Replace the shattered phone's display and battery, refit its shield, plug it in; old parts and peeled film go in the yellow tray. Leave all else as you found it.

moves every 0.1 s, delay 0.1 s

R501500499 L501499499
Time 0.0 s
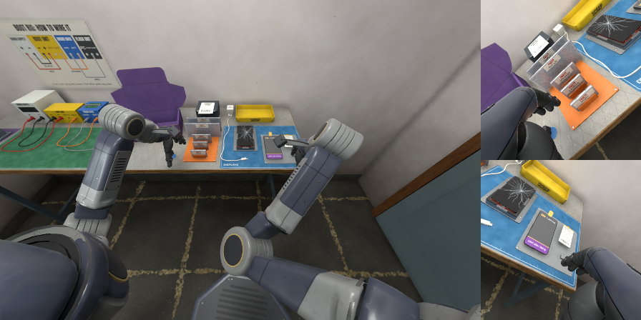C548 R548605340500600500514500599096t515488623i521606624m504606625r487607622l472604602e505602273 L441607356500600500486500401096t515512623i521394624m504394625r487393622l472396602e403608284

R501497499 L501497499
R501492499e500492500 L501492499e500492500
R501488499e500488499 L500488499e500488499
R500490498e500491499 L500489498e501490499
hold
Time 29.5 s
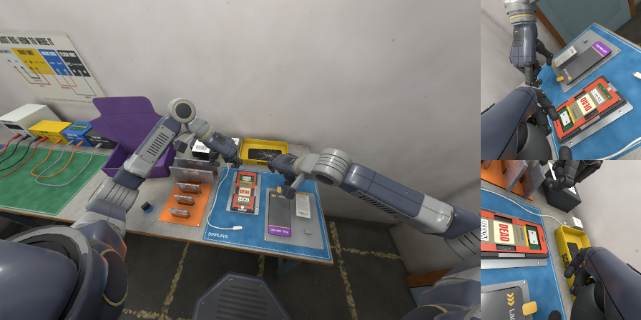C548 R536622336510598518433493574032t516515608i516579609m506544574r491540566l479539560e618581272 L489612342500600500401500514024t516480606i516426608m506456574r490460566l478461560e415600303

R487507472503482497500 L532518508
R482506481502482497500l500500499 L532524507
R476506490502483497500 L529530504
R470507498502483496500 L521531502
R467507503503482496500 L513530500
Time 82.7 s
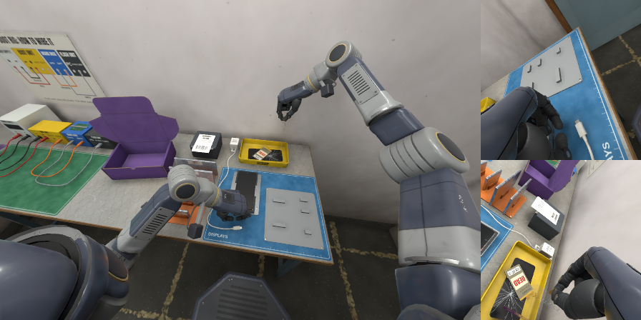C548 R543587383503599510404500527000t516546623i516555624m506545563r490543556l478542551e586558303 L496632303500600500401500489000t517463606i518442608m507457575r491460566l478461560e417625270

hold
hold
hold
hold
R499499497 L499500499
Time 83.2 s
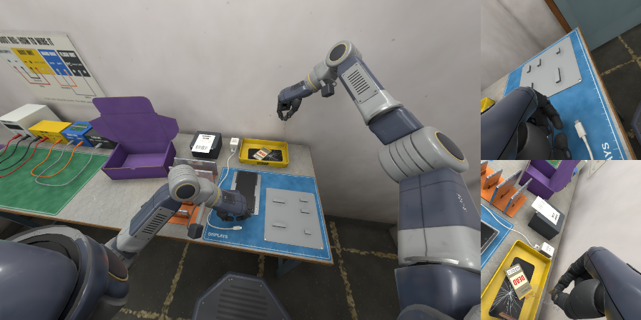C548 R543587383503599510404500527000t516546623i516555624m506545563r490543556l478542551e586558303 L496632303500600499401500489000t517463606i518442608m507457575r491460566l478461560e417625271

hold
hold
hold
R498510499 L501507499501500500500
R495521500 L501515499
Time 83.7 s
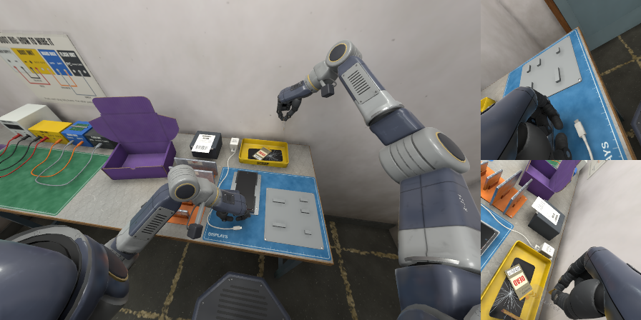C548 R543587383503599510404500527000t516546623i516555624m506545563r490543556l478542551e587558303 L496632303500600499401500489000t517463606i518442608m507457575r491460566l478461560e417625270

R488529501 L500517500
R479532502 L500516500
R471533503e487514505 L500512499
R466531504 L499508498
R465531504 L499504497
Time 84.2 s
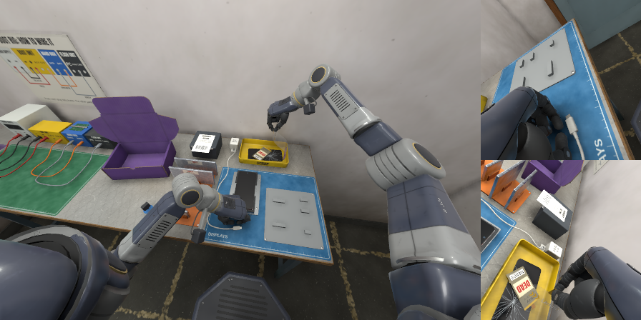C548 R534602384503599510404500527000t516546623i516555624m506545563r490543556l478542551e584566304 L497640303500600500401500489000t517463606i518442608m507457575r491460566l478461560e418627263

R466533504 L499501495
R470534503 L500500494
R474532503 L500499495t501501500i500498499
R480528502 L500494497501502501500t500501500
R485524501 L499489499503503500500t500504501i499496500
